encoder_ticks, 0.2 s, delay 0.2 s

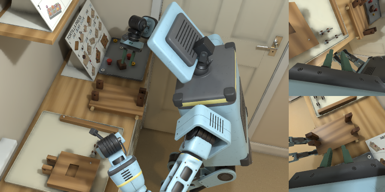R joints 77 52 -28 117 -85 99 -23, 452 -228 192, 11 49 -87, 98 -20 1, 31. L joints 51 61 -6 121 -76 95 7, 403 288 166, 7 -60 -80, -64 -64 42, 25. Torso joints 430. Base. Camera 232 1177 1380, 5 -71 -71, -98 -17 10
2922,2639,1725,3380,1083,3172,1784,31,2633,2739,1981,3429,1181,3132,2129,25,430,0,0,2048

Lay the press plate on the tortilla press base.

2925,2636,1722,3380,1081,3173,1787,31,2629,2740,1984,3427,1182,3131,2125,25,430,-23,-47,2050
